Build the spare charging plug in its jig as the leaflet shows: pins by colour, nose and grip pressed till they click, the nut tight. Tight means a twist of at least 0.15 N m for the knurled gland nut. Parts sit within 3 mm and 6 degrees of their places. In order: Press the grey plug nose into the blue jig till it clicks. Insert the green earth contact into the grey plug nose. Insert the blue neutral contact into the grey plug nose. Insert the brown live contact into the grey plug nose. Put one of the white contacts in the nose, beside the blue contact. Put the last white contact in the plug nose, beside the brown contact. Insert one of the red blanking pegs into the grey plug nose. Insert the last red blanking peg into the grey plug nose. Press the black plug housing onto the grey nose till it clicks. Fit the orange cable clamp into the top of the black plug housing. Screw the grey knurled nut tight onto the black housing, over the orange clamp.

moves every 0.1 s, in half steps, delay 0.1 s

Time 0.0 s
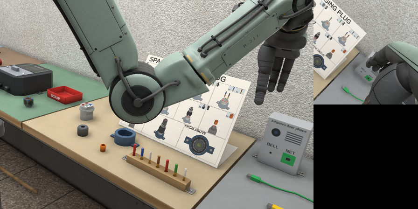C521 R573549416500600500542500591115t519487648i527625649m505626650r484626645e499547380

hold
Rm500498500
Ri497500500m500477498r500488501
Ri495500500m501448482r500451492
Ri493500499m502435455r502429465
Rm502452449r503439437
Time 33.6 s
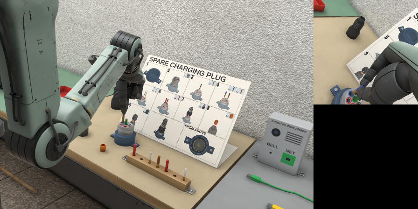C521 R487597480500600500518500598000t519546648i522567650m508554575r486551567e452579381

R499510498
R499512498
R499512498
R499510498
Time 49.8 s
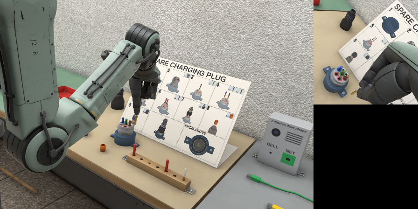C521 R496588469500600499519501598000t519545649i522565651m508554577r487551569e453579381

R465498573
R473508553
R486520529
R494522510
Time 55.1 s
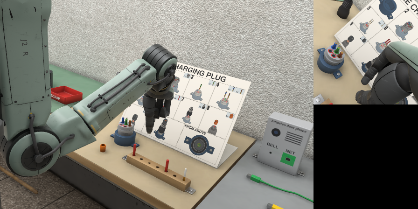C521 R513599451500600501518499598005t519538649i521574650m508552590r487548579e449579375

R562512423
R562510423
R562510423
R559512424
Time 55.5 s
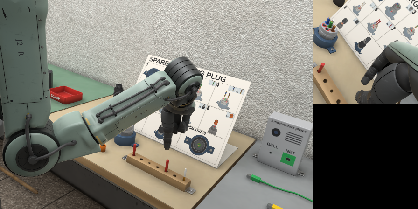C521 R527601434500600501517499598005t519538649i521574650m508552590r487548579e453579376

R555516431
R539526452
R519536475
R507536492
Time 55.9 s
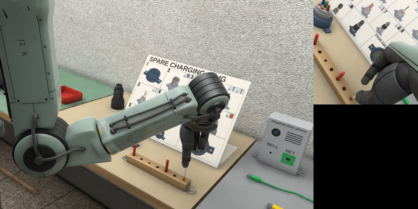C521 R536606421500600501518499598005t519538649i521574650m508552590r487548579e456579376

R502530499
R500516500
hold
R500500500
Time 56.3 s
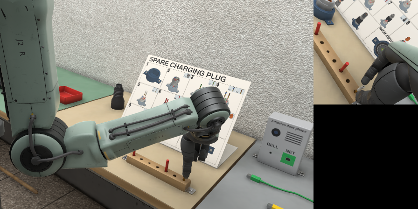C521 R537611420500600500518500598005t519538649i521574650m508552590r487548579e455579376

hold
hold
R498500501
R496500500
hold
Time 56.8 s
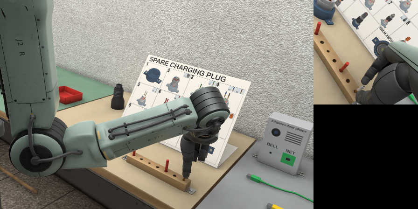C521 R537611420500600500518500598005t519538649i521574650m508552590r487548579e455579376

hold
hold
Rt500504500i500496500
Rt500506500i501495500
Ri501494500
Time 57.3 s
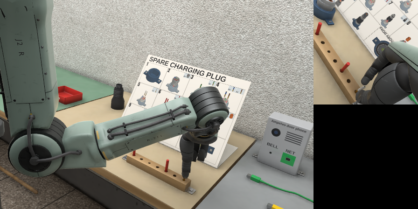C521 R536611420500600500518500598001t520541649i521571650m508552590r487548579e455579376

Rt500505500i501494500
R503500501t500505500i501494500
Rt500505500i501494500
R500500500t500503499i500496499
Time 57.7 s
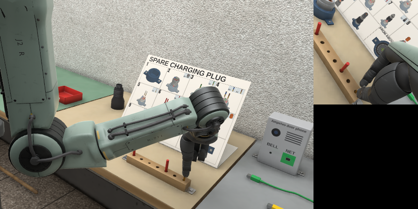C521 R537611420500600500518500598000t519545650i522566651m508552590r487548579e455579376

Rt501505497i501494497m500500497r500500497
Rm500499496r500500496
Rt501509498i501492498
Rt501508499i501493499m500500496r500500497
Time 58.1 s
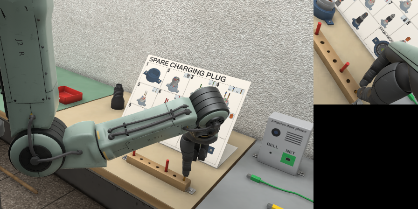C521 R537611420500600500518500598000t520545648i522566650m508552586r487548576e455579376

Rm500500496r500500497
hold
Ri501492498m500500497r500501498
hold
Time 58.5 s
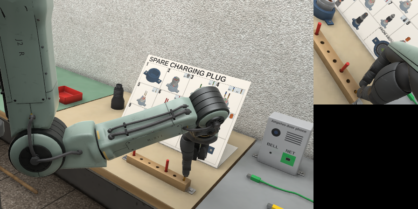C521 R537611420500600500518500598000t519546649i522566651m508552582r487549573e455579376

R500492500t501509497i501490497m500501498r500501498
R500474500m500501498r500501498
R499450503m500501497r500501497
R495428507
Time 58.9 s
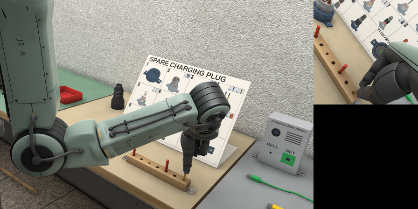C521 R536605421500600500518500598000t519546649i522565651m508553579r487550570e457579376

R483422524m500501498r500501498
R462436550
R447456573
R437478585
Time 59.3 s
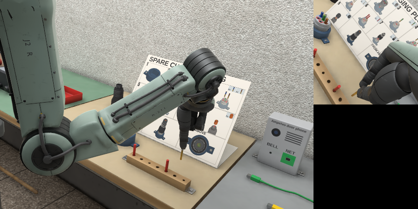C521 R529591430501600500518500598000t519546649i522565651m508554577r487551568e458578378

R434490588501500502500
R434494588
R434494588
R435494590
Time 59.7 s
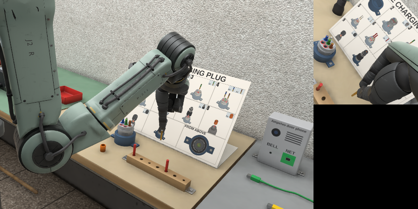C521 R515589450500600499518501598000t519546649i522565651m508554577r487551568e455579379

R435494590
R435494590
R438496586
R441498580
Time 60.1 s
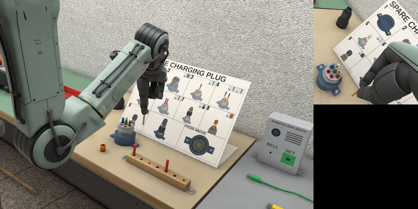C521 R500588469500600499518501598000t519546649i522565651m508554577r487551568e455578383

R454504565
R470520539
R488526517
R497516504
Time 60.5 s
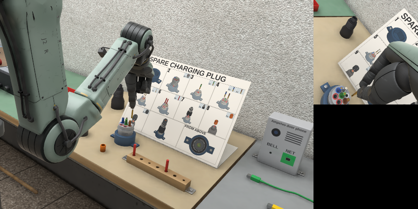C521 R493592479500600499518501598000t519546649i522565651m508554577r487551568e455578386

hold
hold
hold
R499502503
R497504504
